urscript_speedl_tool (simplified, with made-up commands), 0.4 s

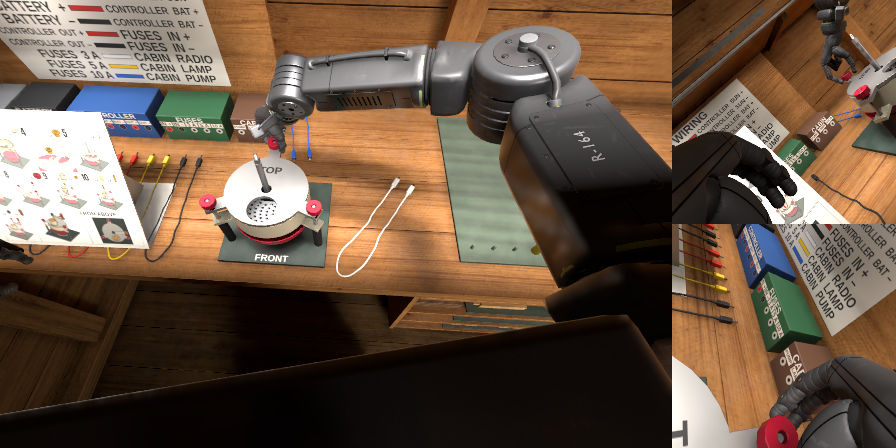R -131 459 465, 2 100 -1, -65 2 76, 30, tips 11 18 105, 20 61 105, 4 60 106, -8 34 49, -18 34 44. L -477 412 153, 16 91 39, -33 42 -84, 32, tips 13 -17 105, 20 -62 105, 5 -61 105, -8 -34 56, -18 -33 50. Base. Camera 1444, 0 87 50, 100 0 0

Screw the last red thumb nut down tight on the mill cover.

right: speedl(in_tool([-0.002, 0.001, 0.000, 0.01, -0.01, -1.77]), a=5)
right: rq_move(161)
right: set_thumb([0.002, 0.000, 0.000])
right: set_index([0.000, 0.000, 0.000])
right: set_middle([0.000, 0.000, 0.000])
right: set_ring([-0.001, -0.001, 0.007])
right: set_little([0.002, -0.002, 0.010])
left: speedl(in_tool([0.000, 0.000, 0.000, 0.00, 0.00, 0.00]), a=5)
left: rq_move(154)
left: set_thumb([0.000, 0.000, 0.000])
left: set_index([0.000, 0.000, 0.000])
left: set_middle([0.000, 0.000, 0.000])
left: set_ring([0.000, 0.000, 0.000])
left: set_little([0.000, 0.000, 0.000])
set_base([0.000, 0.000, 0.000])
